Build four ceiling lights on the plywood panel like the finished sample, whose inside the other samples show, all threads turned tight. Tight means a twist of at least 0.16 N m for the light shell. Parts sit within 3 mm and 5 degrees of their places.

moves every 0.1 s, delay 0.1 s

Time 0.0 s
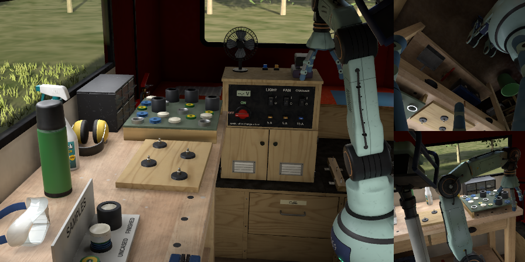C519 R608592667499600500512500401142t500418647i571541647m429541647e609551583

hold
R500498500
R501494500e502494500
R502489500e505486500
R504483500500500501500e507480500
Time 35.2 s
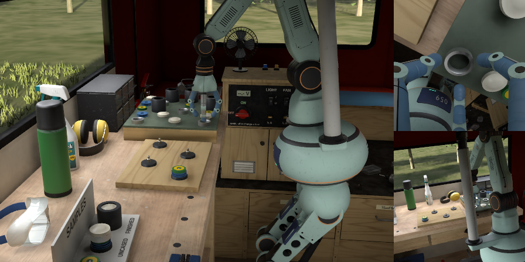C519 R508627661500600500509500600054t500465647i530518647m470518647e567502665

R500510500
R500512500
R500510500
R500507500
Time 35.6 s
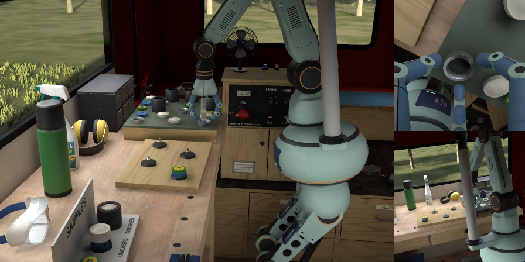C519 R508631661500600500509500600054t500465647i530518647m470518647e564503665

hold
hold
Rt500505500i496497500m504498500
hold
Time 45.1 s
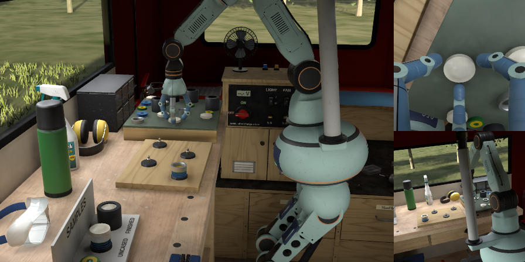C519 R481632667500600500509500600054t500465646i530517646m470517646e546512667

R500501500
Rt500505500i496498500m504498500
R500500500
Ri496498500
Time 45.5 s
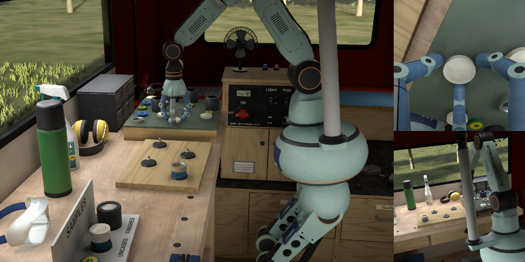C519 R481633667500600500509500600050t500467646i528517646m471516646e545513667

Rt500504500i496497500m504498500
Rt500504500
Rt500505500i496497500m504498500
Rt500502499i498498499m502499499
Rt500504498i493496497m506496498
Rt500508497i489494496m510494496
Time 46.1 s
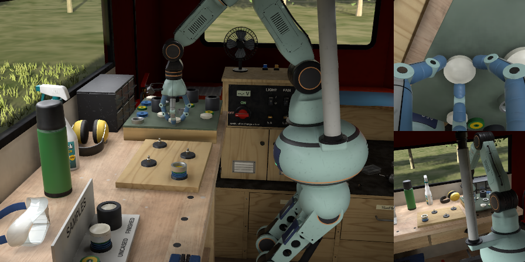C519 R480633667500600500509500600042t500471647i525515647m475515646e545512667

Rt500509497i489494496m511494496
R500499500
R500494500
R500488499
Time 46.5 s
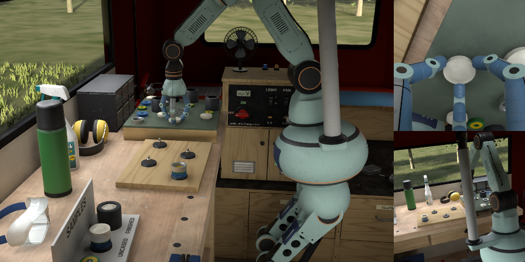C519 R481632667500600500509500600040t500472646i524514646m476514646e545512667

R501480492m510494496
R502473484
R502473469
R503477456
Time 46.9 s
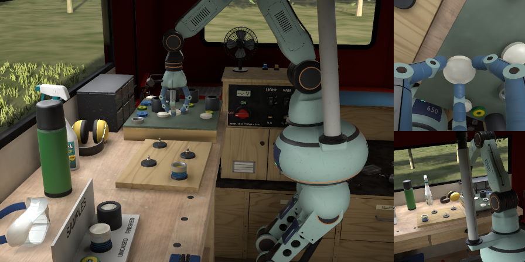C519 R481623662500600500509500600040t500472646i524514646m476514646e550510665

R503484450
R503489447
R504493446
R504495446
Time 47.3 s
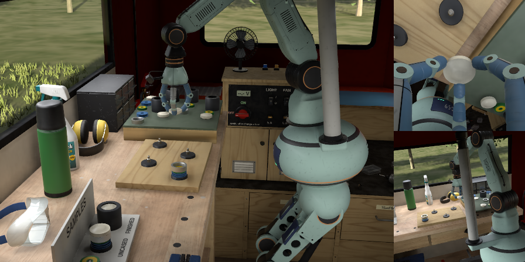C519 R482616640500600501509499600040t500472646i524514646m476514646e553508659

R504497446
R504499446
R504501445
R504502445
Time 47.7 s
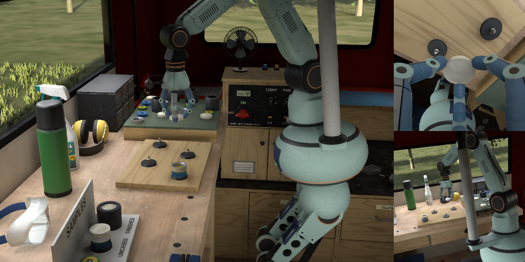C519 R484615616501600501509499600040t500472646i524514646m476514646e552510651

R504502446499500501500
R504503446
R504506446
R504509447
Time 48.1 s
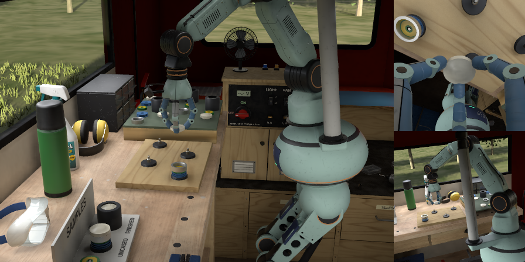C519 R485616596500600501509499600040t500472646i524514646m476514646e548515640

R504514450
R503518456
R502520470
R501520483
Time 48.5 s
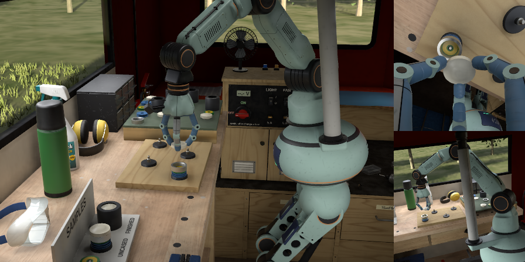C519 R486623572500600501509499600040t500472646i524514646m476514646e544523628

R500515493
R500510499
hold
hold
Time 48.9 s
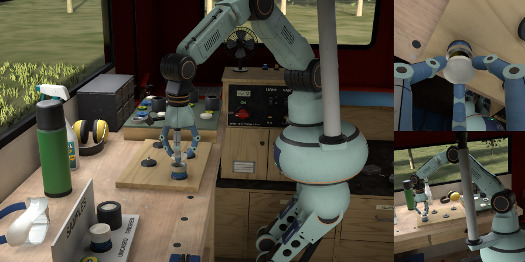C519 R487629569500600500509500600040t500472646i524514646m476514646e542527624

hold
R499503500
R499506499
R499508499
R500508500
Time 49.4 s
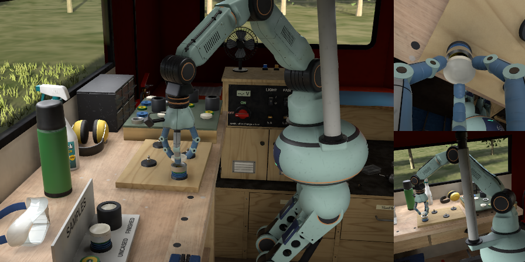C519 R486630569500600500509500600040t500472646i524514646m476514646e541528623

R500507500
R500506500
R500505500
R500504500
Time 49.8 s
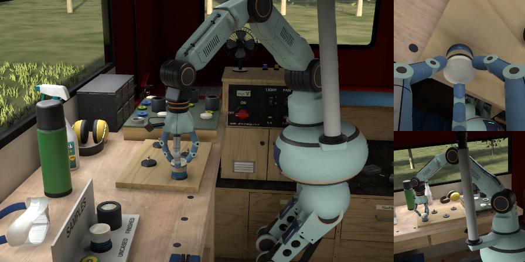C519 R486633569500600500509500600040t500472646i524514646m476514646e540529623

R500503500
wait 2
Rt500504498i495497498m505497498
Rt500501500i499500500m500500501
Rt500498500i502501500m498501500
Rt500496500i504502500m497502500
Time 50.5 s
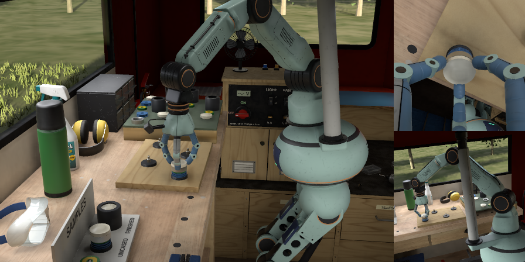C519 R486634569500600500509500600042t500471646i524515646m475515646e540529622

Rt500496500i504502500m496502500
Rt500497500m497501500
Rt500498500i502501500m498501500
hold
R500497500t500499500i501500500
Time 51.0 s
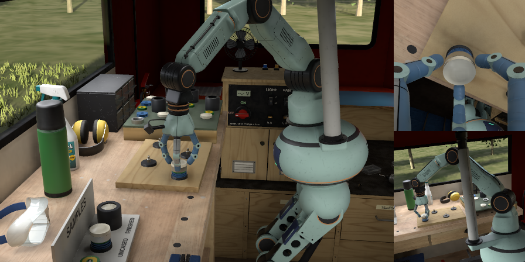C519 R486635569500600500509500600050t500467646i528517646m471516646e540529622

R500492500i501500500
R499484502t500493500i507504500m494504500
R499476506500498500500
R497474517500495500500i505503500
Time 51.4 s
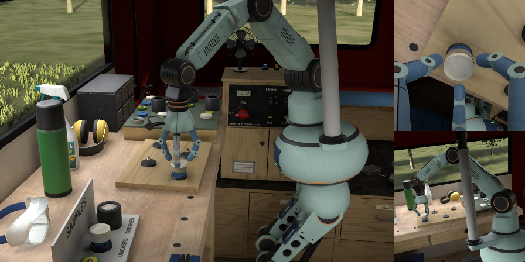C519 R486631570500600500509500600055t500465646i530518646m470517646e541528623

R494476532500491500500
R492481544500487499500
R491486550501485499500
R491490551501485500500
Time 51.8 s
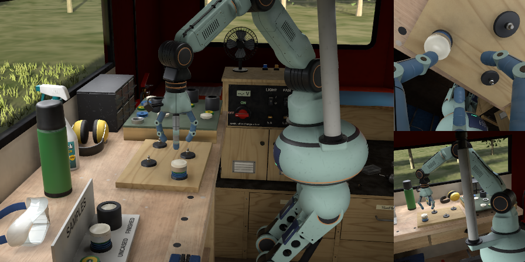C519 R484621579500600499498501600065t500459646i535520646m465520646e544520633

R491493550500485500500
R490495551500485500500
R490496552501485499500
R490497552501484499500
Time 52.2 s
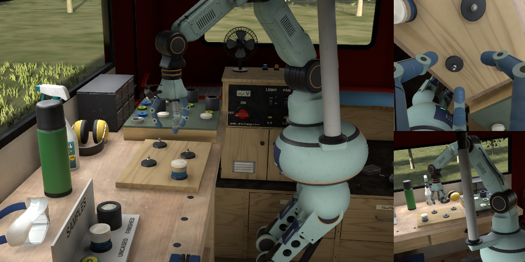C519 R481617602500600499475501597066t500459646i535520646m465520646e546514644

R491498551501484500500
R491499552501485500500
R490499552501485500500
R490500552501484500500
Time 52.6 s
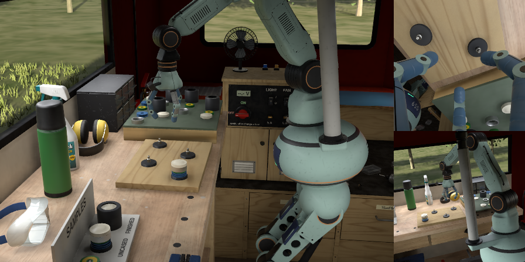C519 R476616628500600499451501587066t500459646i535520646m465520646e548512653

R491500552501484500500
R491500551500485500500
R491500552500485500500
R491500552501484500500
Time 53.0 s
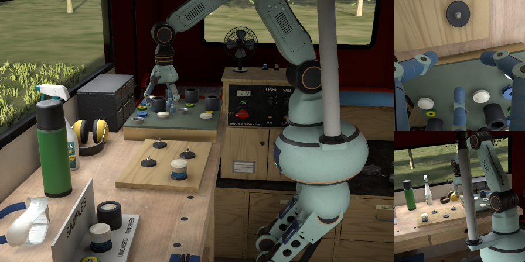C519 R472616651500600499431501573066t500459646i535520646m465520646e547511661

R490500551501484500500
R490500551501485500500
R491501552501485500500
R491501551501485500500
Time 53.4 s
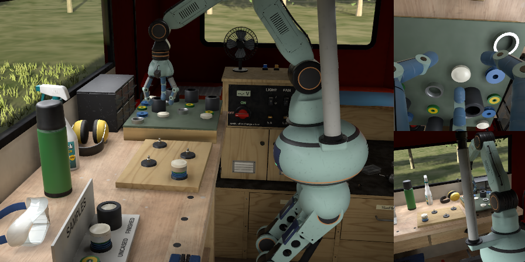C519 R469616671500600499418500557066t500459646i535520646m465520646e545513669

R491501550501485500500
R492501546501486500500
R493501540500488500500
R494502531500491500500
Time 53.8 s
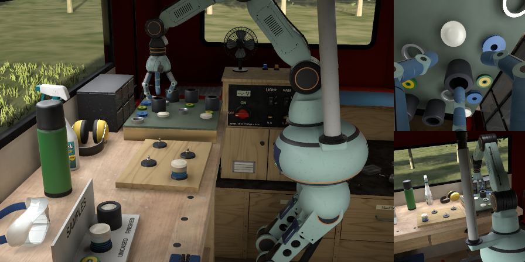C519 R465617695500600500406500535066t500459646i535520646m465520646e541517677

R496504521501494500500
R498505511501496500500
R499505504
R500504501
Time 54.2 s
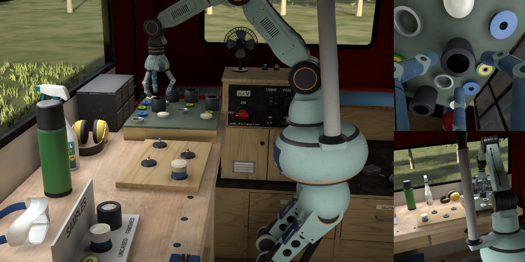C519 R463618705500600500403500524066t500459646i535520646m465520646e538520681

hold
R500501500
hold
hold
R501504499
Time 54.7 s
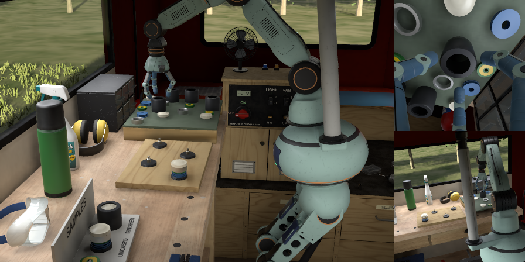C519 R463619706500600500403500524066t500459646i535520646m465520646e537520681

R501508499
R501513499
R501515500
R500512500
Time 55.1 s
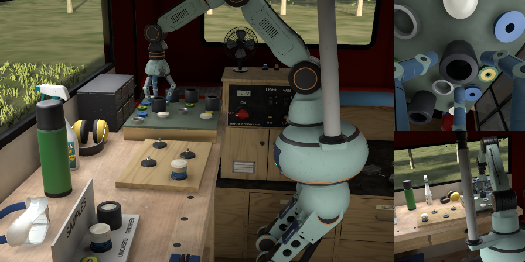C519 R463623705500600500403500524066t500459646i535520646m465520646e537521681

R500507500
R500503500
hold
hold
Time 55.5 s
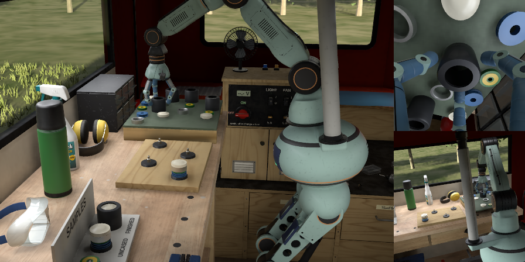C519 R463626705500600500403500524066t500459646i535520646m465520646e535522682

R500500500t500504500i496498500m504498500
hold
Rt500504500i496498500m504498500
Rt500504500i496497500m504498500
Rt500504500i496497500m504498500
Rt500499500i496498500m501499500
Rt500502499i497498499m503498499
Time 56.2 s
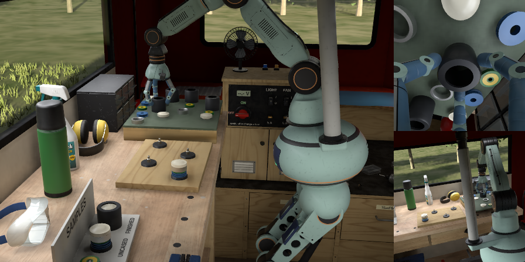C519 R463626705500600500403500524055t500464647i530517647m469518647e536522682

Rt500508498i491495497m509494497
Rt500513497i486492495m515491495
Rt500513497i485492495m515491495
R500499500m515491495
R500494500
R500488499500499500500
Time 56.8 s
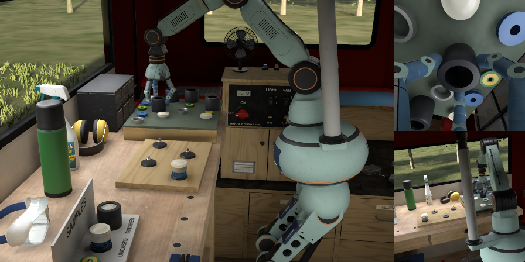C519 R463626705500600500403500524052t500466646i529517646m470517646e536522682

R502482494500495500500
R503478488500490500500
R503481482500486500500
R504486479500483500500
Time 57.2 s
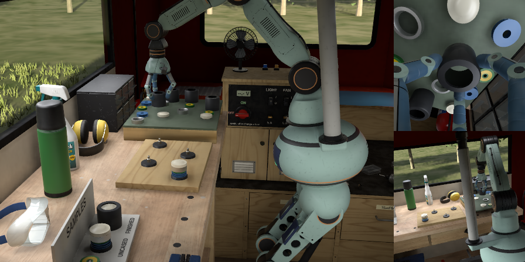C519 R464619703500600500401500516052t500466646i529517646m470517646e539519680

R504489479500482500500
R504492479500482499500
R503493478500482499500
R503494478499482500500
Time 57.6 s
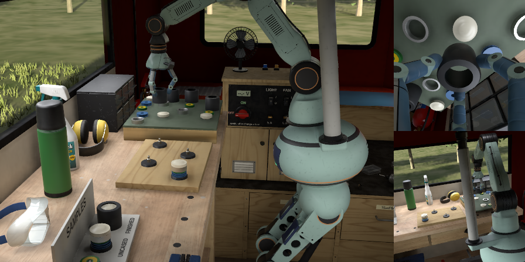C519 R466614693500600500401500490052t500466646i529517646m470517646e542515675

R504495478499482500500
R504495478499482500500i487491495
R504496478500482500500
R504497478500482499500
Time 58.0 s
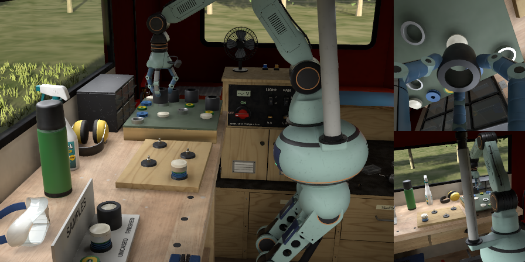C519 R467611684500600500407500463052t500466646i529517646m470517646e545513672

R504497479500482499500
R504497479500482500500
R504498478499482500500
R504498478499483500500
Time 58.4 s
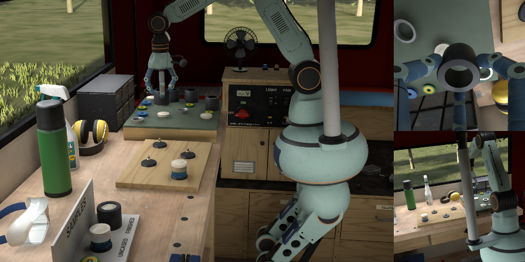C519 R469610674500600500421500439052t500466646i529516646m470517646e547511668

R503498478500482500500
R503498478500482500500
R504498478500482500500
R504499478499482500500
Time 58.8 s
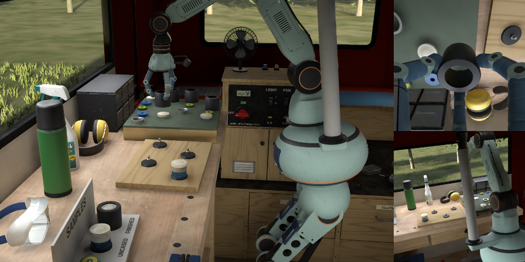C519 R470609664500600500440500420052t500466646i529516646m470517646e549510666

R504499478499482500500
R504499479500482500500
R504499478500482500500
R504499478500482500500
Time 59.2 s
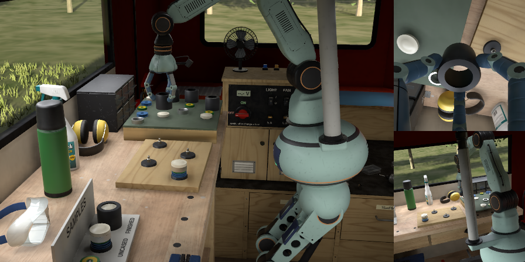C519 R472609655500600500465500406052t500466646i529516646m470517646e550510663

R504499478500482500500
R504499478500482499500
R504500478499482499500
R503500479499482500500
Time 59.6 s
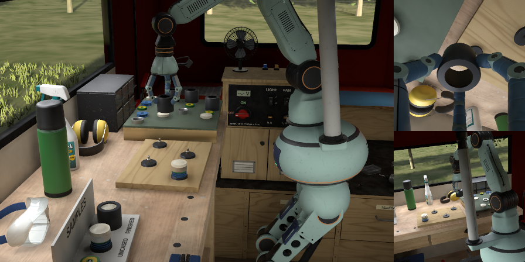C519 R474609645500600500492500400052t500466646i529516646m470517646e551509660

R504500479500482500500
R504499478500482500500
R504500478500482500500
R504500478499482500500
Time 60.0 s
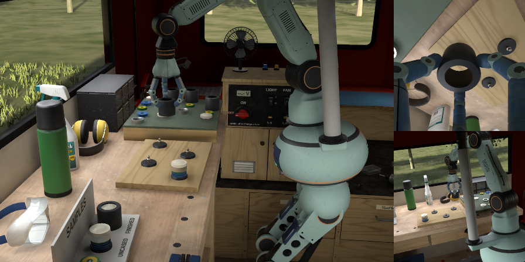C519 R475608636500600500520500402052t500466646i529516646m470517646e551510657

R504500479499483500500
R504500479500483500500
R504501478500482500500
R504501478500482500500
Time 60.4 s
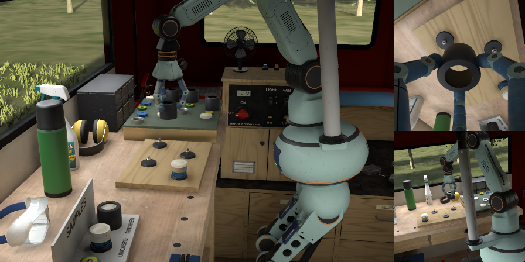C519 R477608626500600500545500411052t500466646i529516646m470517646e551510654

R504500478500482500500
R504500479499482500500
R504500479499482500500
R504501478500482500500
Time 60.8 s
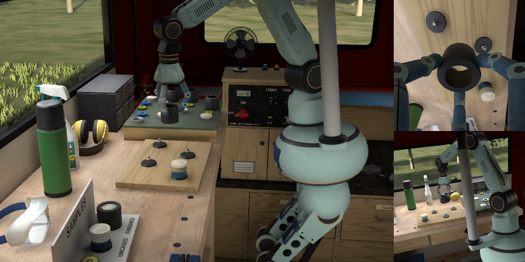C519 R478609616500600500568500427052t500466646i529516646m470517646e550511650

R504501478500482500500
R504501478500483500500
R504501478500482500500
R504501479500482500500t500512496i486492495m514490495
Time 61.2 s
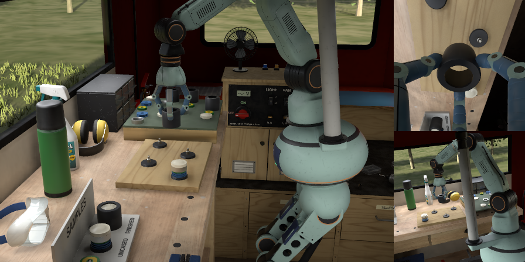C519 R480609607500600500586500448052t500466646i529516646m470517646e549512646

R504501478499482500500
R503502478499482500500
R504502479500482500500
R504502478500482500500
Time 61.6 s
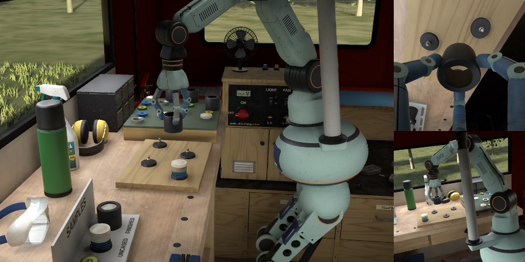C519 R482610597500600500596500473052t500466646i529517646m470517646e548514642

R504502478500482500500
R504503478500482500500
R504503479500482500500
R504503478499482500500
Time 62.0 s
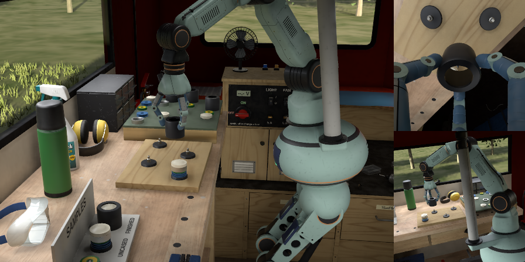C519 R483611588500600500600500501052t500466646i529517646m470517646e547516637

R504504479499482500500
R504505479500482500500
R504507478500483500500
R504508478500483500500
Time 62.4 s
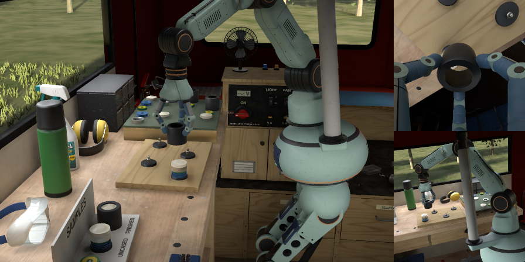C519 R485613578500600500596500529052t500466646i529517646m470517646e546519632

R503511482500485500500
R502514486499488500500
R502513492499493500500
R501509497
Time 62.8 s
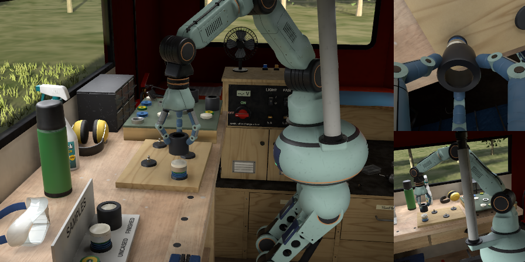C519 R486618570500600500587500550052t500466646i529517646m470517646e544523626

R500505500
hold
hold
hold
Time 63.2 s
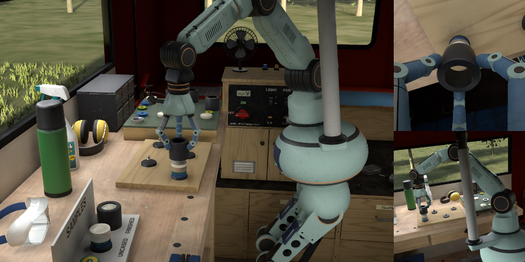C519 R486620569500600500586500551052t500466646i529517646m470517646e544524626

R500503500
R500507500
R500509500
R500510500
R500510500
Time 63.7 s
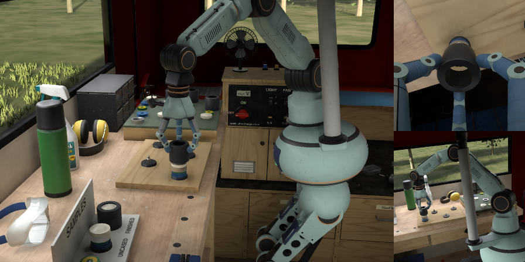C519 R486623569500600500586500551052t500466646i529517646m470517646e543525625

R500511500
R500514500
R500517500
R500516500
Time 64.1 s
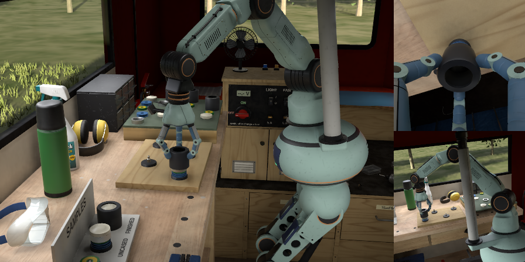C519 R486628569500600500586500551052t500466646i529517646m470517646e542527624

R500514500
R500510500
R500506500
hold
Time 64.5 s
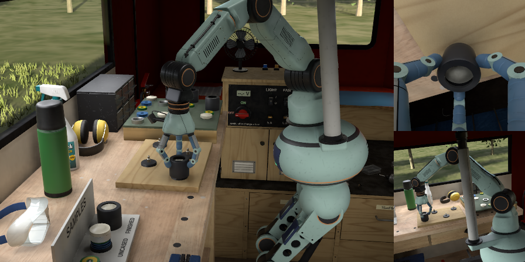C519 R486634569500600500586500551052t500466646i529517646m470517646e540529623

hold
R500501499500522500500
R500501499500546500500
R500501499500554500500
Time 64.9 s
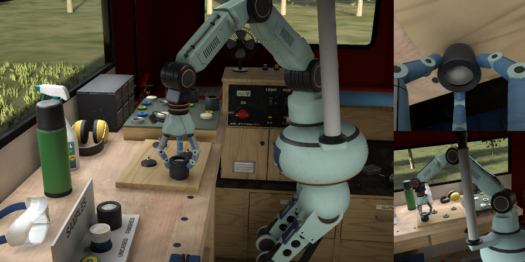C519 R486634570500600499592500540052t500466646i529517646m471518646e540529623

R500501499500555500500
R500501499500556500500
R500501499500555500500
R500501499500555500500
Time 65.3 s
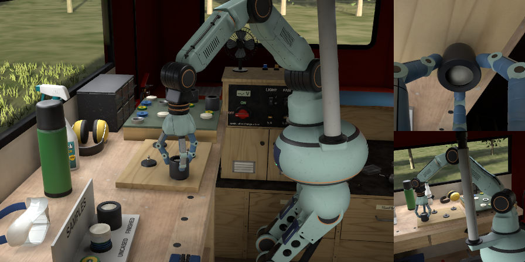C519 R486634570500600500591500459052t500466646i529516646m471518646e540529623

R500501500500556500500
R499501500500556500500
R499501500500555500500
R500501500500555500500
